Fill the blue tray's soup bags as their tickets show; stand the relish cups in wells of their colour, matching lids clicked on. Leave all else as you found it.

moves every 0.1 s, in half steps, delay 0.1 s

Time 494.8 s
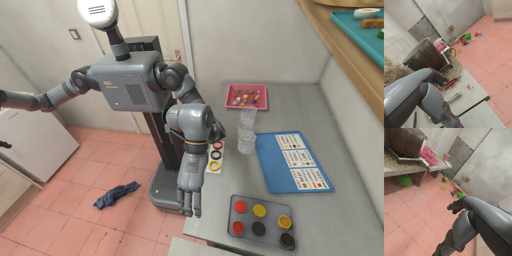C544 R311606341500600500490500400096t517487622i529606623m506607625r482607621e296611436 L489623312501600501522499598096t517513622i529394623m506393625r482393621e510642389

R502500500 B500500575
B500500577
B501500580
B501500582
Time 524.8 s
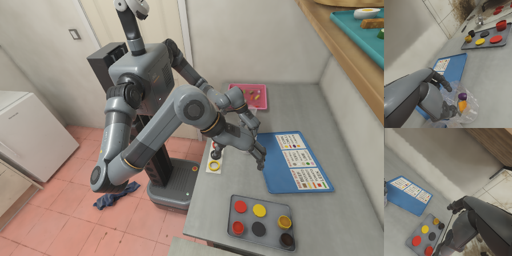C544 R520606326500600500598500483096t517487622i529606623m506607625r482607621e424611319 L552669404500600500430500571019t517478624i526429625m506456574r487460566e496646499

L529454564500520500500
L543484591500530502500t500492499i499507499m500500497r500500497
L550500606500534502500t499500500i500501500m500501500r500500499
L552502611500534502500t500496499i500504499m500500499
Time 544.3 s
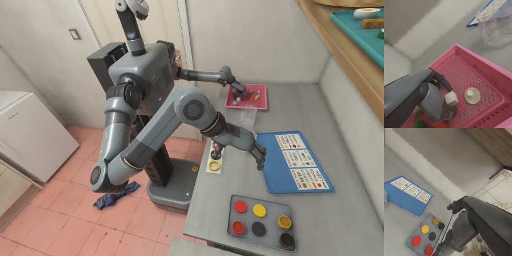C544 R520606326500600500598500483096t517487622i529606623m506607625r482607621e424611319 L563691515500600500403500526019t517478623i526429625m506456574r487460567e454641543

Lt500495499i499507499
hold
Lt501495499i500505498m500500498r500500498
Lt501495499m500500497r500500497
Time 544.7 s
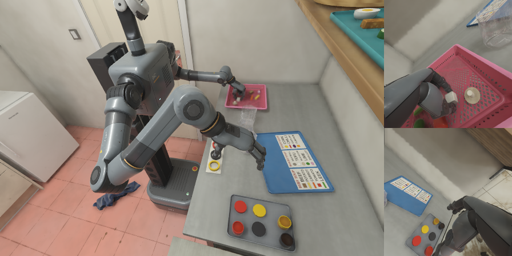C544 R520606326500600500598500483096t517487622i529606623m506607625r482607621e424611319 L563691515500600500403500526010t516473624i525437625m506456574r487460567e454641543

Lm500500497
Lm500500497r500500497
hold
L502496500
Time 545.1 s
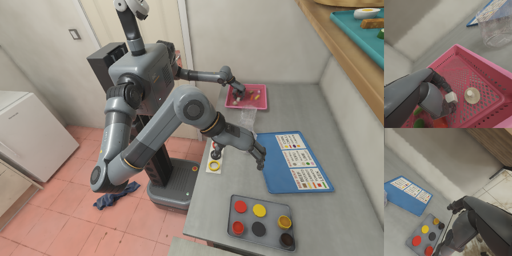C544 R520606326500600500598500483096t517487622i529606623m506607625r482607621e424611319 L563691515500600500403500526009t516472624i525438625m506456571r487460563e454641543

L502474500
L499448496
L492424476500502500500e503494507
L486410453500504500500
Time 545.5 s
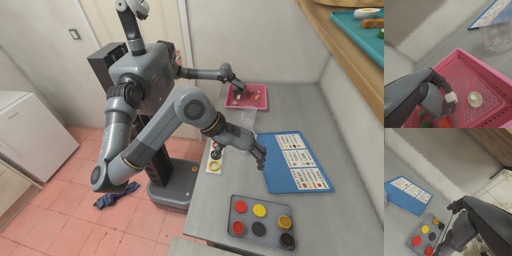C544 R520606326500600500598500483096t517487622i529606623m506607625r482607621e424611319 L563684514500600500403500526008t516472624i525438625m506456570r487460562e454640544

L479422423500506500500
L473442402500508502500
L468452391500510502500
L469456389500512500500
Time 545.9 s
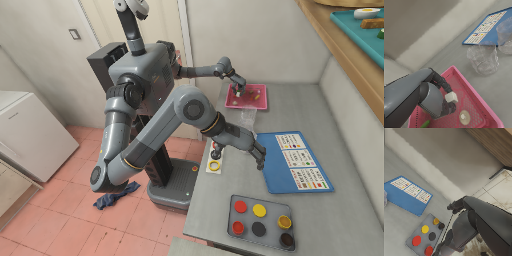C544 R520606326500600500598500483096t517487622i529606623m506607625r482607621e424611319 L558669496500600500405500531008t516472624i525438625m506456570r487460562e457640543

L467464387500510500500
L466474382500510500500
L470484381498510502500
L478490380498510502500
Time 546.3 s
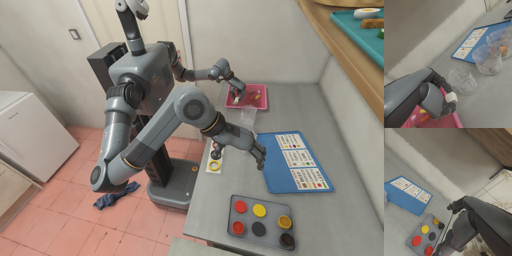C544 R520606326500600500598500483096t517487622i529606623m506607625r482607621e424611319 L551661471500600500408500538008t516472624i525438625m506456570r487460562e465644538

L493492379500510500500
L509492378500512500500
L521492380500512500500
L528496385498510500500
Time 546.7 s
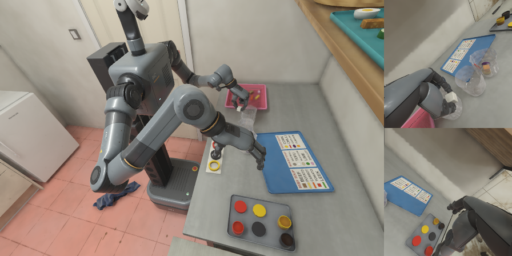C544 R520606326500600500598500483096t517487622i529606623m506607625r482607621e424611319 L550660448500600500410500544008t516472624i525438625m506456570r487460562e479648525

L527510405498508500500
L520528432498506500500
L510550465
L504566490
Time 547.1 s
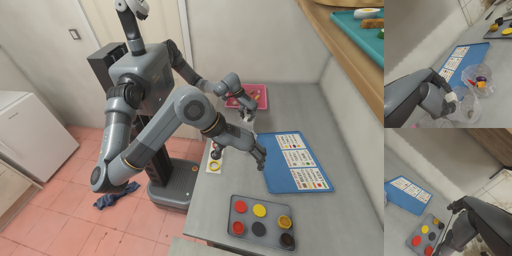C544 R520606326500600500598500483096t517487622i529606623m506607625r482607621e424611319 L556663426500600500413500550008t516472624i525438625m506456570r487460562e491648511

L500564502
L499552504t501497499i500503499m500500499r500499499
L500530500t500499500i500501500r500500499
L500512500t500501500i500499500m500500501r500501500
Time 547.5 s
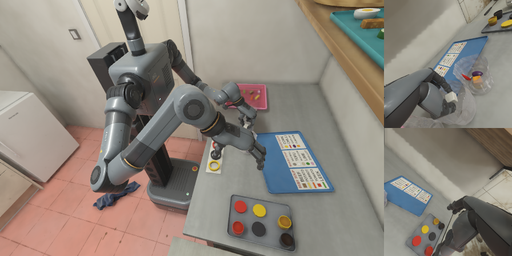C544 R520606326500600500598500483096t517487622i529606623m506607625r482607621e424611319 L556676426500600500413500550008t516472624i525438625m506456569r487459561e487649511

Lt500501500i500499500m500500501r500501501
Lt500502500i500498500
Lt500503500i500497500
Lt500504500i500495500
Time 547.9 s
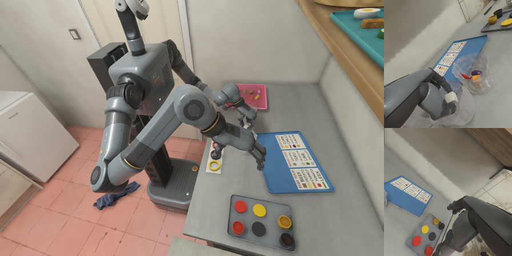C544 R520606326500600500598500483096t517487622i529606623m506607625r482607621e424611319 L556676426500600499413500550011t516474624i525436625m506456570r487460562e487650511

Lt500502500m500500502r500500502
Lm500500504r500500503
Lr500500504
Lt501500500
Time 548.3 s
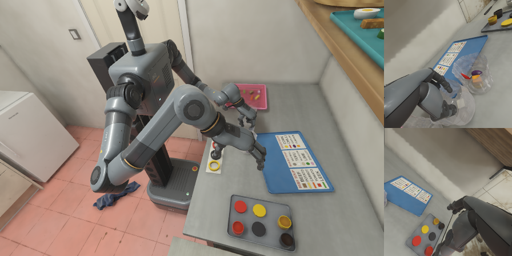C544 R520606326500600500598500483096t517487622i529606623m506607625r482607621e424611319 L556676426500600499413500550016t516476624i525432625m506456572r487460564e487650511

Lm500500501
Lm500500501
L500494500
L500470500
L501442506
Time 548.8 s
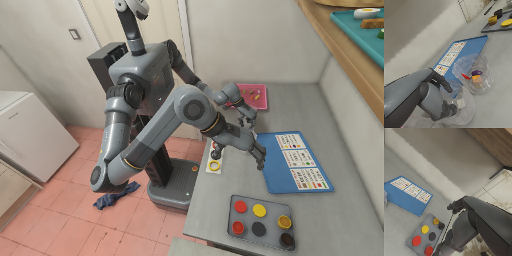C544 R520606326500600500598500483096t517487622i529606623m506607625r482607621e424611319 L556675426500600499413500550016t517476624i525432625m506456575r487460566e487650511

L500428533500504500500
L499432565502506500500t500502500i500497500
L501460600502508500500t500508500i501492500
L503490622500510502500t500510500i501490500
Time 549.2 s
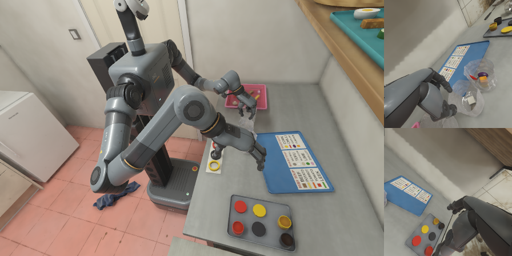C544 R520606326500600500598500483096t517487622i529606623m506607625r482607621e424611319 L556661436500600500415500553018t517477624i526430625m506456575r487460566e489647515

L502504630500512502500
L502506630500512500500t500504500
L502506628500512500500
L502508628502512500500
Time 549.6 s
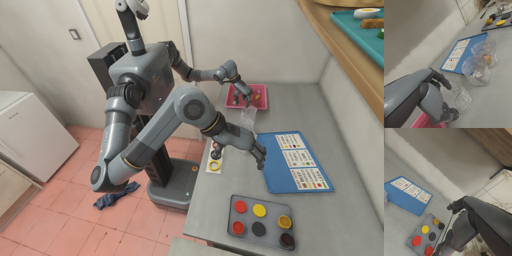C544 R520606326500600500598500483096t517487622i529606623m506607625r482607621e424611319 L556662460500600500419500559031t517486624i526421625m506456575r487460566e477643534

L502518626502512500500
L503532622500512500500
L504546616500512500500
L504550604502510500500
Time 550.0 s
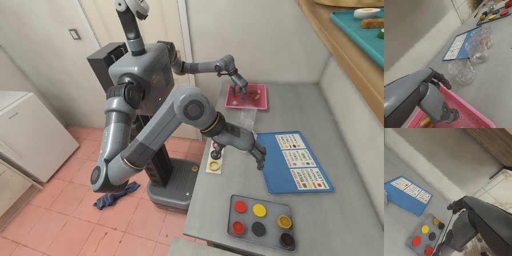C544 R520606326500600500598500483096t517487622i529606623m506607625r482607621e424611319 L557667491500600500426500567031t517486624i526421625m506456575r487460566e464636547

L502542580502506500500
L501528553500504500500
L500514524
L499504506
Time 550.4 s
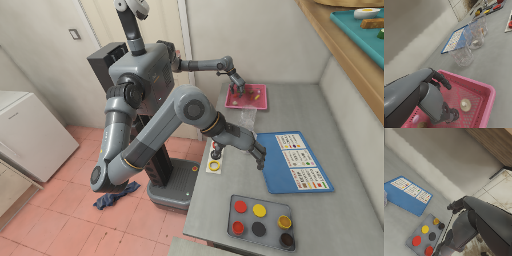C544 R520606326500600500598500483096t517487622i529606623m506607625r482607621e424611319 L557675506500600500429500571031t517486624i526421625m506456575r487460566e458632551

hold
hold
hold
L495522495
L492546490
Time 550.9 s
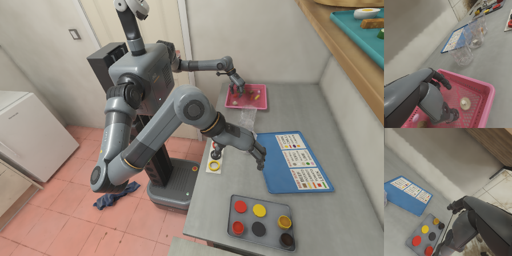C544 R520606326500600500598500483096t517487622i529606623m506607625r482607621e424611319 L557675506500600500429500571031t517486624i526421625m506456575r487460566e457632552

L490556490500502502500
L493556495
L496550497500500500500
L498542498
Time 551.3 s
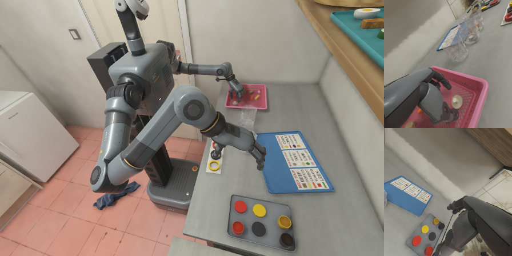C544 R520606326500600500598500483096t517487622i529606623m506607625r482607621e424611319 L555686504499600500430500571031t517486624i526421625m506456575r487460566e456635549

L500522500
hold
L500500500
Lt500496500i500503500
Lt500490500i499509500
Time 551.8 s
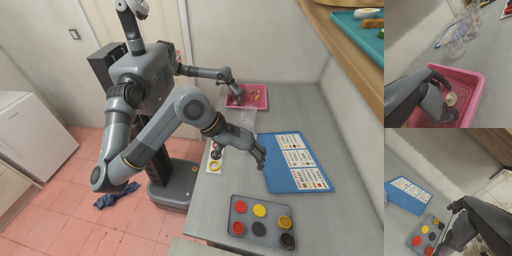C544 R520606326500600500598500483096t517487622i529606623m506607625r482607621e424611319 L555691504500600500430500571031t517486624i526421625m506456575r487460566e456636548

Lt500487500i499512500
Lt500488500i499512500
Lt500496499i500505499m500500499
Lt501495499i500507498m500500497r500500497
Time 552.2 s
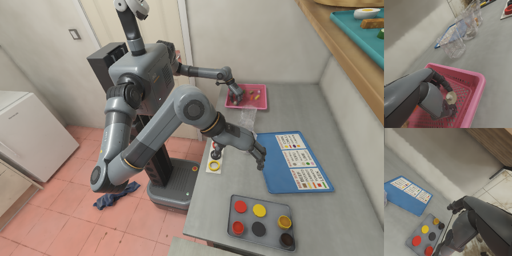C544 R520606326500600500598500483096t517487622i529606623m506607625r482607621e424611319 L555691504500600500430500571016t516476624i526431626m506456575r487460566e456636548

Lt501495498
Lt501491498i499508498m500500497r500500497
Lm500500497r500500497
hold
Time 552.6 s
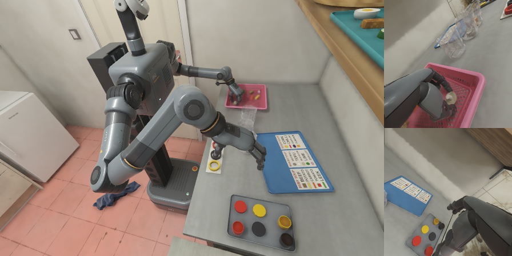C544 R520606326500600500598500483096t517487622i529606623m506607625r482607621e424611319 L555691504500600500430500571015t516475623i525432625m506456571r487460563e456636548

Lt502493499m500500497r500500497
L500496500
L500474500m500500497r500499498
L498446498
